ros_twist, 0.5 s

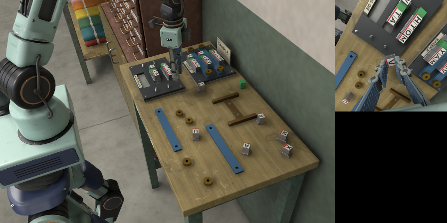R 472 181 953, -1 0 -100, 63 78 0, 20. Base. Camera 182 -706 1622, 19 71 -68, 94 -34 -9

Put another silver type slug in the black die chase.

twist: {linear: {x: -0.079, y: 0.077, z: -0.001}, angular: {x: -0.01, y: 0.00, z: -1.25}}
gripper: {position: 0.015}
cmd_vel: {linear: {x: 0.000, y: 0.000}, angular: {z: 0.000}}
